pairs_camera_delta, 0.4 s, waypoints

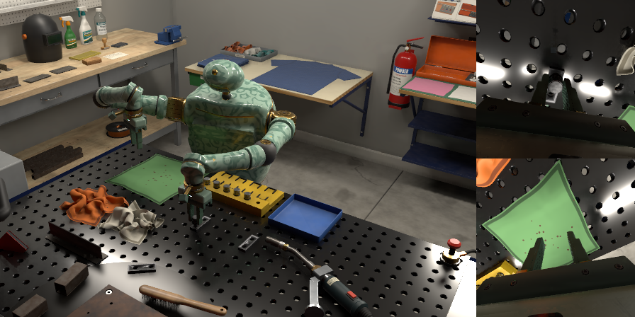R -405 -60 1982, -1 89 47, -58 -39 71, 42. L -147 209 1708, -2 89 46, -83 -27 49, 25. Base. Camera 1026, 1 -88 -47

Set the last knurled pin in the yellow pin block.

R: position x=+0 y=+0 z=+0 | L: position x=+1 y=-31 z=-14 grip=-13 | base forward=+0 left=+0 turn_left=+0.0
